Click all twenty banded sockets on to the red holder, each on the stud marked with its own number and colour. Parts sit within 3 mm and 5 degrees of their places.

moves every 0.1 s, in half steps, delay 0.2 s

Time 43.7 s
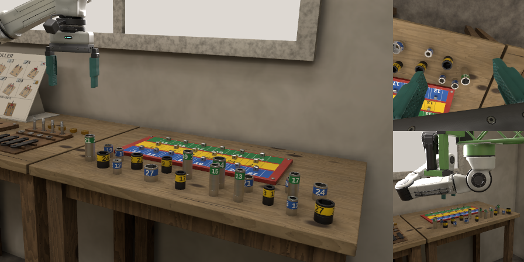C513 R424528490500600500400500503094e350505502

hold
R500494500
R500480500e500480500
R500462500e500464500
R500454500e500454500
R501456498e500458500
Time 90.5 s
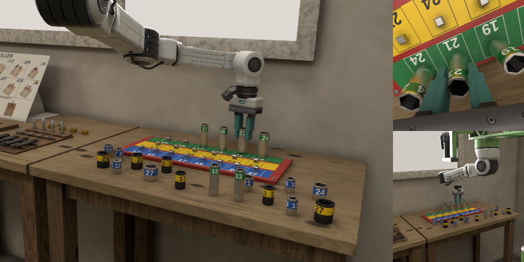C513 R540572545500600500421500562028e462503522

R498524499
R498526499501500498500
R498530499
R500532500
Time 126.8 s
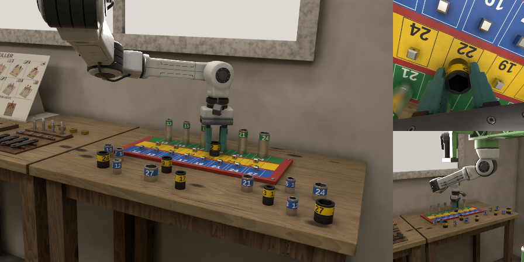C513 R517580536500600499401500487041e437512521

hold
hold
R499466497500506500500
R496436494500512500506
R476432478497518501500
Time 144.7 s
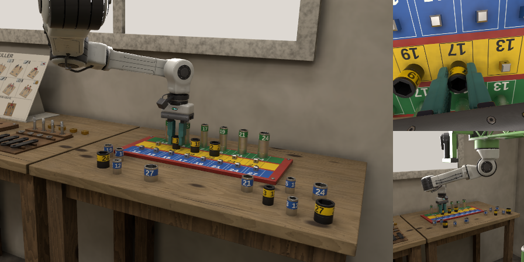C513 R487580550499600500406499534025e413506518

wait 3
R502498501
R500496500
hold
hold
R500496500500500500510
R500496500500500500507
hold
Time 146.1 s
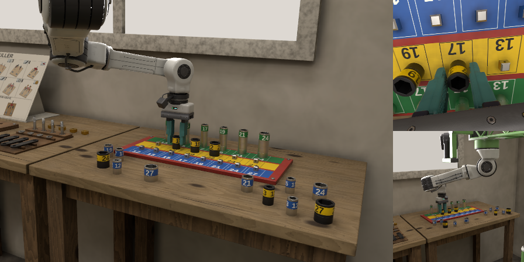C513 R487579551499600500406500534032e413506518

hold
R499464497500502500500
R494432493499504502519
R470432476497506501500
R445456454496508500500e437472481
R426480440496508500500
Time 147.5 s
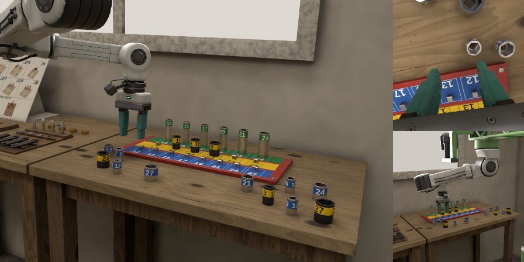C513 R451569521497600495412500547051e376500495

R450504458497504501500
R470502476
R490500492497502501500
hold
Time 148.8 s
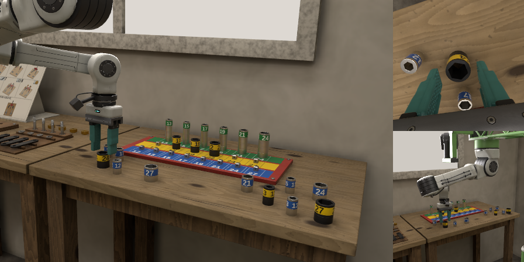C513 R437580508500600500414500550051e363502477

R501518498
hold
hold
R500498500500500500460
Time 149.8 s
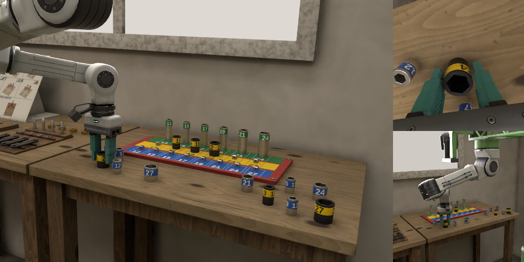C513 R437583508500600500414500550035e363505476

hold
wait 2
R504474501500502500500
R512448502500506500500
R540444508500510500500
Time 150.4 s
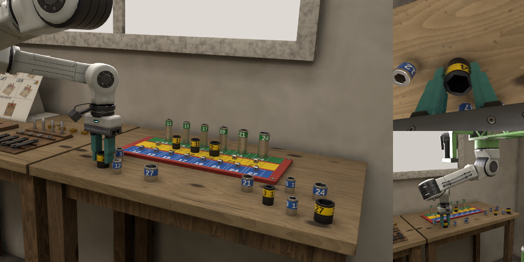C513 R438579508500600500414500551035e363504476

R571456516500514500500e544486576
R592472522500516500500
R600484522500516500500
R603490521500516500500
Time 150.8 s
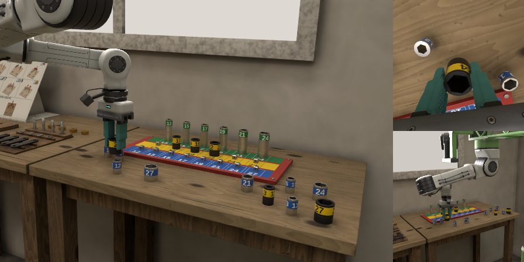C513 R453572512500600500420500560035e372501490

R603490521500516500500
R603490521501516498500
R602488523501518498500e595498565
R602488523500518500500e597494560
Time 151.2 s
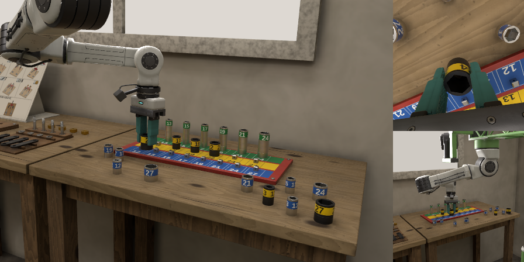C513 R476570516500600500428500569035e391504508

R602488523500516500500e601498550
R603490521503516499500e600498541
R603490521503516499500e602494536
R602490523501516498500e602490530
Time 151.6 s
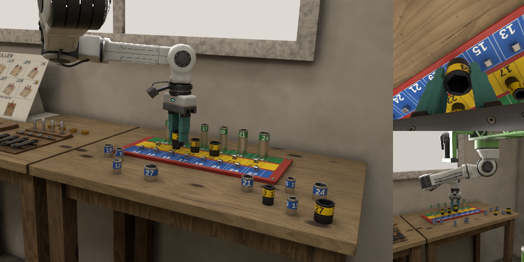C513 R495568521500600500436500577035e413503519

R600488523500516500500
R600488523500516500500
R600490523501516498500
R589506520501516498500
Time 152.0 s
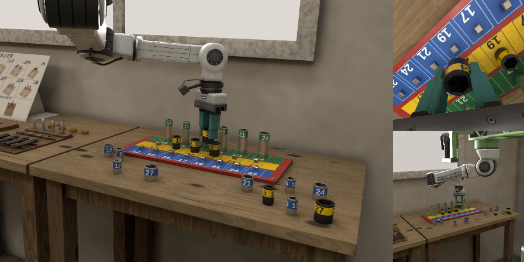C513 R517566525499600499446500584035e435501524

R570522518503514499500
R541540511503512499500e543512495
R516546504501508498500e519518494
R502532501500504500500e501514496
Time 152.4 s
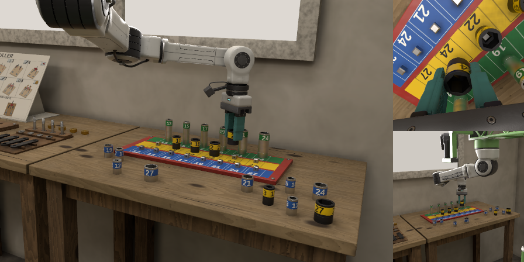C513 R533572529500600500456500590035e450503524

hold
hold
hold
hold
hold
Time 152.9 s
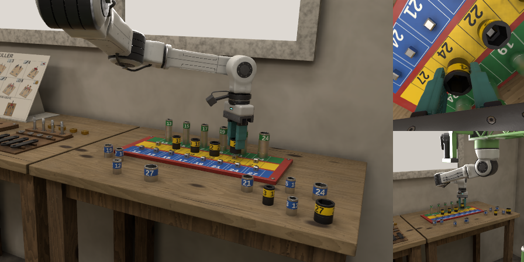C513 R533574529500600500457500590035e451504523

R499498502
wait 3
R501500498
R501506498
R499510497
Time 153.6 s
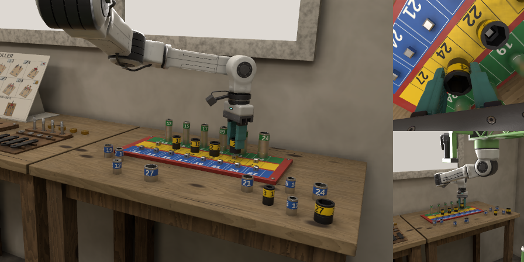C513 R533575529500600500457500590035e451505523

R498514499
R500514500501500498500
R500514500
R500514500
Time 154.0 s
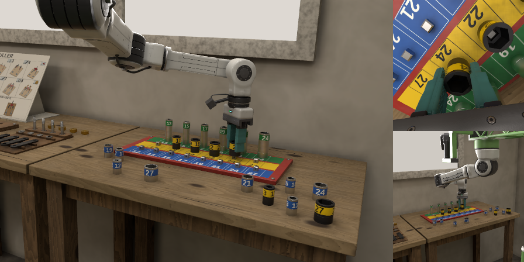C513 R533578529500600500457500590035e451506523

R500516500
R500514500
R500516500
R500518500
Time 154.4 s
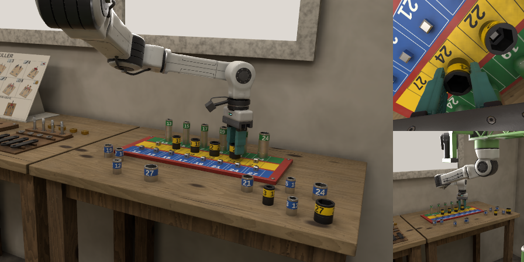C513 R533579529500600500456500590035e451507523

R500522500
R500524500
R500524500
R500522500
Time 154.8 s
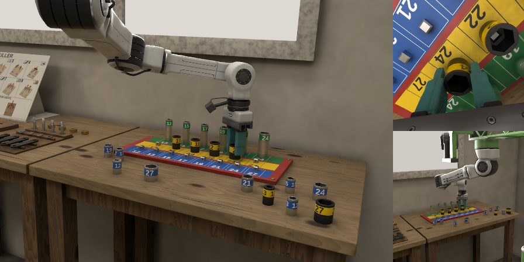C513 R533580529500600500456500590035e451508522

R500524500
R500526500
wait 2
R499510502500500500500
R499498502
R499496502
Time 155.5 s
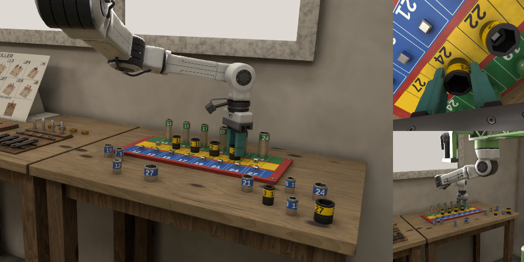C513 R533580529500600500457500590035e451508522

hold
hold
R500496500500500500510
R499496502500500500506
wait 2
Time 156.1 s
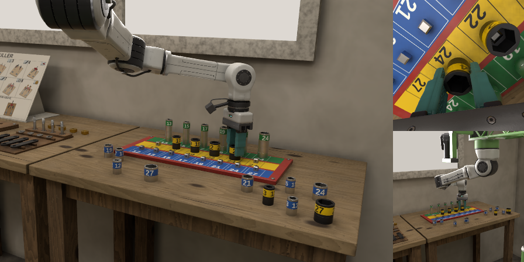C513 R533580529500600500457500590035e451508522

hold
R501500498
Re504494501
hold
hold
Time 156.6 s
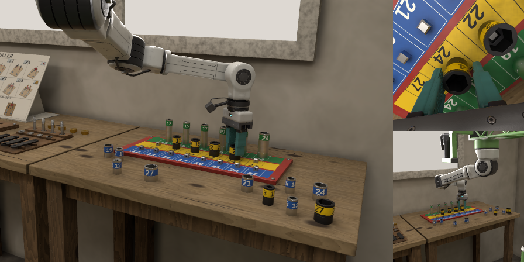C513 R533579529500600500456500590041e451507522

hold
R498464499497494501500
R500430494496488505500
R507424469493482506500
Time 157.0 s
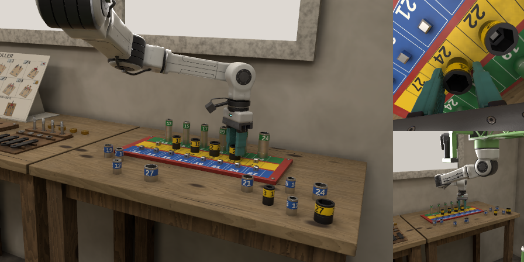C513 R533577529500600499455500589041e451506523

R516440440491478507500e526474503
R523468417490474509500e539490498
R527494403492474510500e546508491
R528508397490474509500e548522486
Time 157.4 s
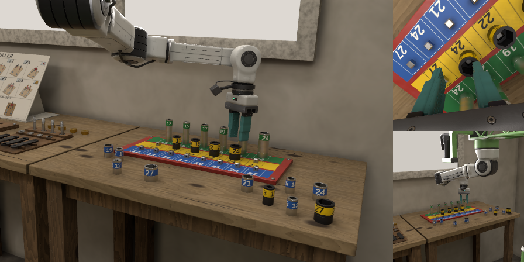C513 R536564518495600494441502581041e456501524

R528508397490474509500e549524482
R530510396490474509500e550526480
R530510396490474509500e551526478
R528510397490474509500e550526476
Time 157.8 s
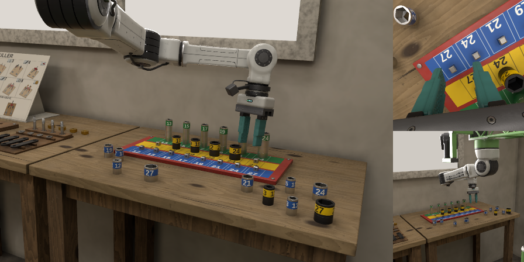C513 R541566499491599487428503570041e466506520

R527508399490476509500
R528510402490476509500
R528508408491476507500
R524506419493480506500
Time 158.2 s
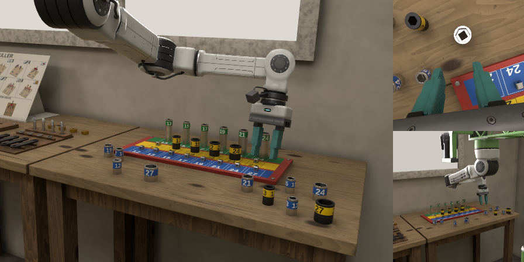C513 R548568474487596477415501553041e477511514

R517506436494484504500
R510504463
hold
R501498498500500500500
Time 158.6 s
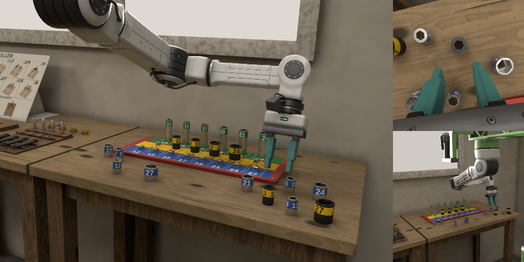C513 R552570461486595471410500543041e483516509

R500500500
R498498499e500492504
R486494491510500495500
R475494480521500491500
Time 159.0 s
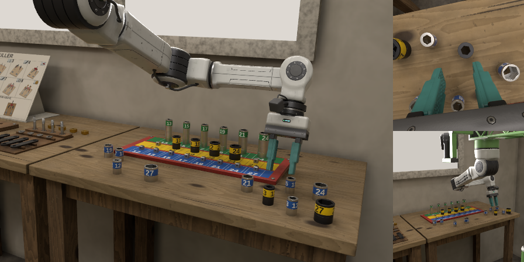C513 R552569460486595471410500543041e484515510

R470512476526500488500
R472534479528500487500
R481548487526500488500
R493552495523500489500
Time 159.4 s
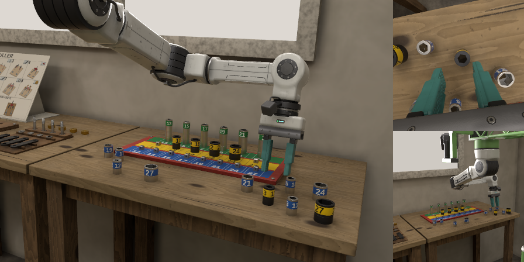C513 R547571457493599486409500542041e482514511

R497548501515500493500
R500536500e502508494
R500520500
hold
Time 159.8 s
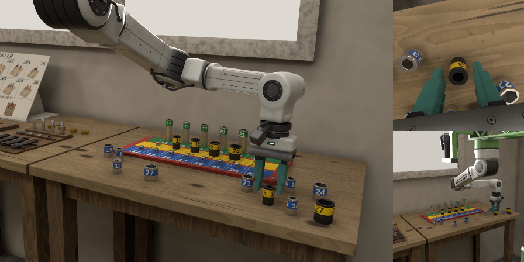C513 R545582455500600500409500542041e483516510

hold
R500498500500500500460
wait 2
R500500500
hold
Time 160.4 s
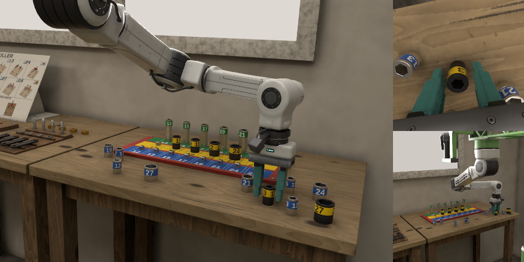C513 R545583456500600500409500542041e483516509

hold
hold
hold
hold
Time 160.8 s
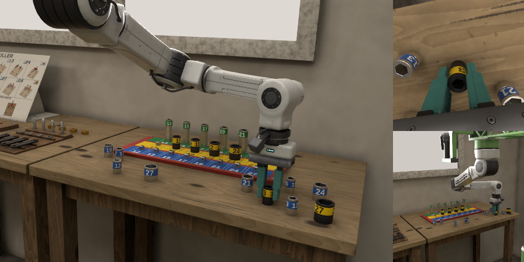C513 R545583456500600500409500542025e483516510

hold
R500472500
R497446503500502500500
R487430519
R473432539500504500500e467458532
R456452560500504500500e440464540
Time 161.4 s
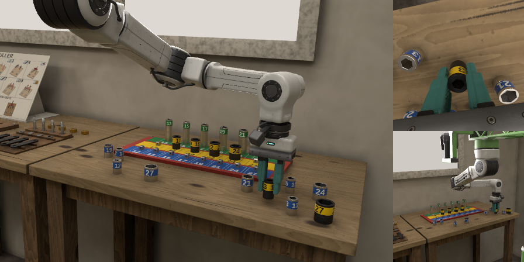C513 R544574457500600500410500543025e482512512

R444478575500504500500e417478539
R439492584500504500500e406486535
R439494584500504500500e402486529
R439496584499504502500e404486522
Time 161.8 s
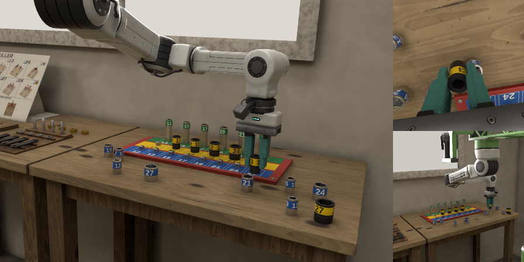C513 R535568470500600500411500546025e465506520

R439496584501504503500e408482517
R439496584502504501500e406482512
R439496584500504500500e406484506
R439496584500504500500e410482501
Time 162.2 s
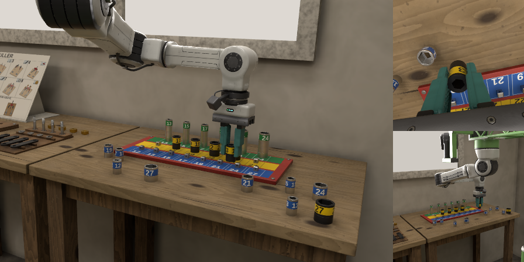C513 R522567488500600500413500548025e445503524

R439496584500504500500e416480496
R439496584500504500500e422482492
R441496585500504500500e427482490
R439494584502504501500e432482487
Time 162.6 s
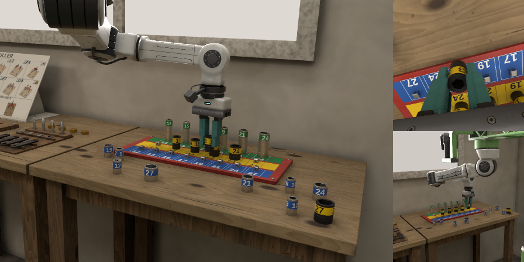C513 R509566506500600500414500551025e426499523

R439494584502504501500e439486486
R441496585500504500500e444486485
R441496585500504500500e450484486
R439494584e456484486
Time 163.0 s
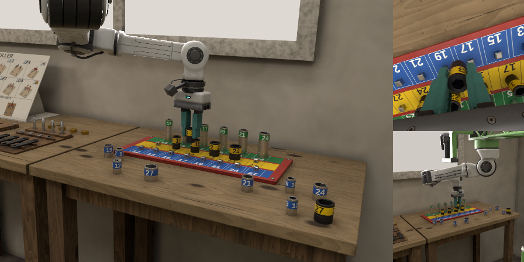C513 R496566525500600500416500554025e412496520

R439496584500504500500e463490486
R439496584500504500500e470490489
R441498583502504501500
R448512570502504501500
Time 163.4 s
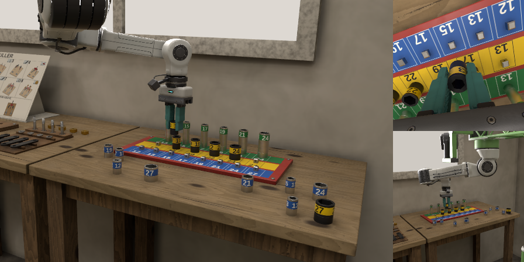C513 R482565543500600499417500556025e404494518

R458528555
R475542533500502500500
R491546514500502500500
R499530502502502501500
